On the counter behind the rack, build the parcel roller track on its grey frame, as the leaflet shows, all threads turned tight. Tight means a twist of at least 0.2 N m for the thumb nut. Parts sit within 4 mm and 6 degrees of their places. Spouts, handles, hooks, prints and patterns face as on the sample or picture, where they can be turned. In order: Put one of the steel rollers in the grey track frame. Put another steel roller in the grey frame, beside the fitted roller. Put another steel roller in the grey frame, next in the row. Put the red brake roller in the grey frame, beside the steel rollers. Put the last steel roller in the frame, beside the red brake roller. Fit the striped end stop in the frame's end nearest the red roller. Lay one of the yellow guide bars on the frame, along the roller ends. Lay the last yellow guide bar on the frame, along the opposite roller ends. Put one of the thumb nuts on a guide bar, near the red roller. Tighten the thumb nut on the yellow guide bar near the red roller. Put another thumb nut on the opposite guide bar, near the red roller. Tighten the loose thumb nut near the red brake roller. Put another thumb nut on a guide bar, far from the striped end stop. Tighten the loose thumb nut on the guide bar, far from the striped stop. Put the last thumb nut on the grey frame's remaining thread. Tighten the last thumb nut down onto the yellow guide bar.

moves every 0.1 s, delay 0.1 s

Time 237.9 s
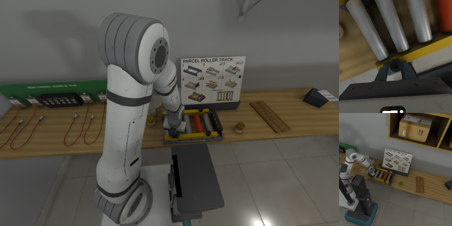C551 R508668343500600500597500474037e486525306 E405550

R500500500499457500500
R499499500499448500500
R500499500500446500500
R500500500500446500500
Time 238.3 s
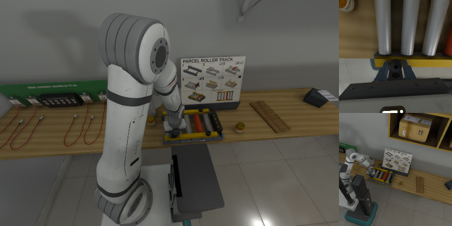C551 R508668343500600499596500528037e486526306 E405550

R500500500500446500500
R500500500499446500500
R500500500499446500500
R500500500500445501500
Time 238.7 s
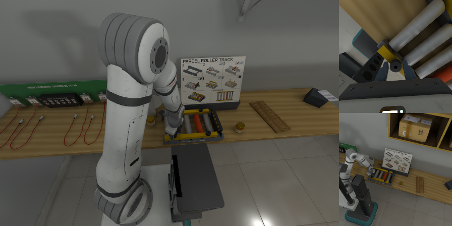C551 R508667343501600499545500589037e486526306 E405550

R500500500500445501500
R500500500500446500500
R499500500500446500500
R499499500499446500500
